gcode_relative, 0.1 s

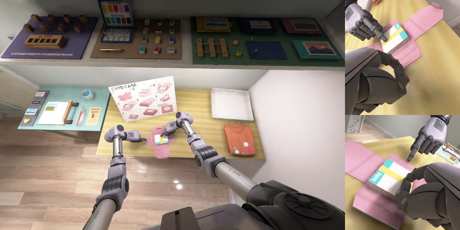R 422 -36 5, -13 20 -97, 8 98 19, 0, tips 33 78 94, 27 114 120, 5 40 64, -11 38 58, -27 36 55. L 430 215 15, 0 0 -100, 6 100 0, 0, tips 33 -78 94, 26 -110 121, 5 -40 64, -11 -38 58, -27 -36 55. Base. Camera 215 -14 927, 36 -9 -93, -24 -97 0

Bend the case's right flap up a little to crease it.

T1 G91 G1 X0.0 Y1.2 Z0.0
T1 M100 (index) 0.0 -1.0 0.7
T2 G91 G1 X0.2 Y1.4 Z0.2
